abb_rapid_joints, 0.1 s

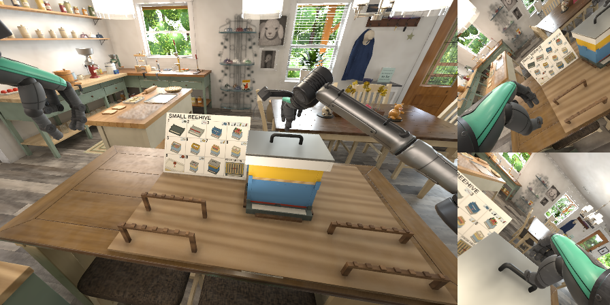R joints 81 22 -63 73 35 -70 41, 685 -85 1261, 31 -5 -95, 95 8 31, 30, tips 15 24 124, 21 69 125, 4 69 125, -13 70 122, -28 72 109. L joints 27 75 19 118 81 -104 23, 369 390 1350, 0 0 -100, -100 0 0, 27, tips 15 -26 124, 23 -67 126, 6 -68 125, -10 -40 66, -21 -39 60. Torso joints 422. Base. Head 9 32. Camera 91 15 1503, 83 14 -53, 16 -99 0
T_ROB_R: MoveAbsJ [80.6,21.9,-62.7,73.3,34.9,-69.6,40.9], vmax, fine, tool0;
T_ROB_R: g_MoveTo 30.2;
T_ROB_R: Set_thumb [15.2,24.1,124.4];
T_ROB_R: Set_index [21.0,69.5,125.5];
T_ROB_R: Set_middle [4.3,69.1,124.9];
T_ROB_R: Set_ring [-12.5,70.2,121.9];
T_ROB_R: Set_little [-28.0,71.6,108.9];
T_ROB_L: MoveAbsJ [27.1,75.1,18.8,118.5,80.6,-103.9,23.3], vmax, fine, tool0;
T_ROB_L: g_MoveTo 26.5;
T_ROB_L: Set_thumb [14.8,-26.0,124.4];
T_ROB_L: Set_index [23.4,-67.4,125.5];
T_ROB_L: Set_middle [6.2,-67.7,125.3];
T_ROB_L: Set_ring [-9.7,-39.9,66.1];
T_ROB_L: Set_little [-21.0,-38.8,59.7];
Set_torso [421.7];
Set_base [0.0,0.0,0.0];
Set_head [9.2,31.9];

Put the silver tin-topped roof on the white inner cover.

T_ROB_R: MoveAbsJ [80.3,22.8,-62.5,74.7,35.1,-70.0,41.1], vmax, fine, tool0;
T_ROB_R: g_MoveTo 31.9;
T_ROB_R: Set_thumb [15.1,21.1,124.3];
T_ROB_R: Set_index [21.0,72.5,125.5];
T_ROB_R: Set_middle [4.3,72.1,124.9];
T_ROB_R: Set_ring [-12.5,72.7,121.9];
T_ROB_R: Set_little [-27.5,74.6,108.9];
T_ROB_L: g_MoveTo 26.4;
T_ROB_L: Set_index [23.4,-67.5,124.9];
T_ROB_L: Set_middle [6.1,-68.0,125.7];
T_ROB_L: Set_ring [-9.8,-39.9,65.6];
T_ROB_L: Set_little [-20.7,-38.7,59.8];
Set_base [0.2,0.2,0.0];
